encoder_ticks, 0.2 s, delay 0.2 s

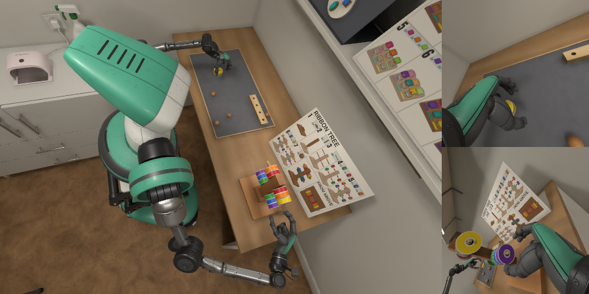R joints 10 44 26 74 124 -85 17, 466 -416 927, -2 100 4, 98 3 -20, 61, tips 15 9 124, 23 85 125, 6 85 125, -10 40 66, -22 39 59. L joints 2 68 15 114 57 -72 40, 493 419 882, 0 -15 -99, -94 -33 5, 61, tips 15 -8 124, 24 -84 125, 7 -85 125, -10 -40 66, -21 -39 59. Torso joints 202. Base. Camera 100 -411 1783, 24 37 -90, 95 -30 13
2163,2553,2342,2892,3454,1083,2240,61,15,9,124,23,85,125,6,85,125,-10,40,66,-22,39,59,2071,2816,2214,3340,2695,1232,2499,61,15,-8,124,24,-84,125,7,-85,125,-10,-40,66,-21,-39,59,202,0,0,2048

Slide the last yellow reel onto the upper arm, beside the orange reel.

2163,2553,2342,2892,3454,1083,2240,61,15,9,124,23,85,125,6,84,125,-10,40,66,-21,39,59,2043,2829,2222,3277,2636,1267,2435,61,15,-8,124,24,-85,125,7,-85,125,-10,-41,66,-21,-39,59,202,0,0,2048
